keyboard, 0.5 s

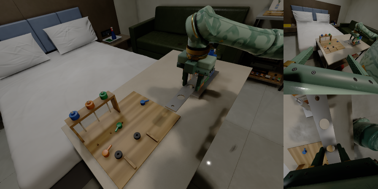R 153 326 390, 0 100 0, 74 0 -67, 42. L -18 84 -228, -25 35 90, 97 6 25, 110. Base. Camera 509, -8 67 74, 99 12 0

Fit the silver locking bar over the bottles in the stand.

R> d88 r14 w68 x40
